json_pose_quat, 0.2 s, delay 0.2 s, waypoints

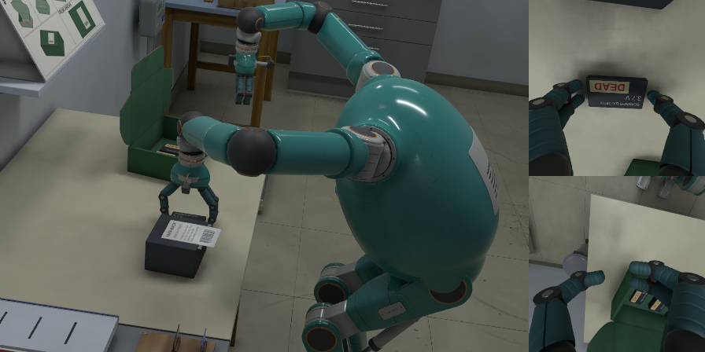R 472 -197 138, 2 0 -100, -37 93 0, 30, tips 0 -24 130, 12 23 131, -12 23 131. L 464 267 16, 0 0 -100, 99 12 0, 91, tips 0 53 146, 12 -56 147, -12 -55 147. Base. Camera 16 1781 972, 16 -87 -46, -97 -23 11
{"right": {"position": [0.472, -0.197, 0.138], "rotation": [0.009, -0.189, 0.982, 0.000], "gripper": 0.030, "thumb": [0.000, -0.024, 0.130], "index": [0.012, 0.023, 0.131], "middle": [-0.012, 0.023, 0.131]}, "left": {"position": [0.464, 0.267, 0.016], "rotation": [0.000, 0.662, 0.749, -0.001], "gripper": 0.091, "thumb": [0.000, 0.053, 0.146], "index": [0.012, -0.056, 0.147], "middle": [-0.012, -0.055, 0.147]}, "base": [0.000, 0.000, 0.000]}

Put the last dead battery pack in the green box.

{"right": {"position": [0.473, -0.198, 0.137], "rotation": [0.005, -0.192, 0.981, 0.000], "gripper": 0.031, "thumb": [0.000, -0.024, 0.129], "middle": [-0.012, 0.024, 0.132]}, "left": {"position": [0.464, 0.267, 0.011], "rotation": [0.001, 0.661, 0.750, 0.002], "gripper": 0.063, "thumb": [0.000, 0.043, 0.142], "index": [0.012, -0.039, 0.140], "middle": [-0.012, -0.038, 0.139]}, "base": [0.001, 0.000, 0.000]}
